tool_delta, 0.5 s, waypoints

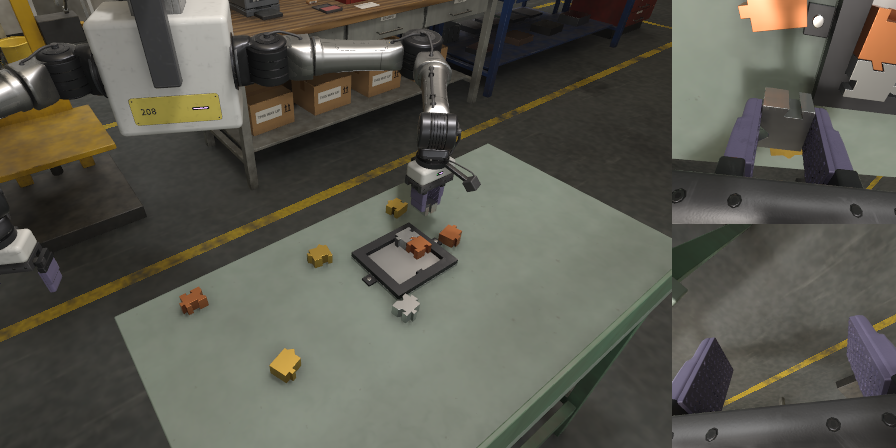R -555 591 529, 0 100 0, -99 0 -16, 94. L 203 613 799, 0 100 -1, -83 0 -56, 35. Base. Camera 690, 0 65 76, 100 0 0

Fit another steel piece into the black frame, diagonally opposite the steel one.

R500500500 L552576502501501408465 B500500500
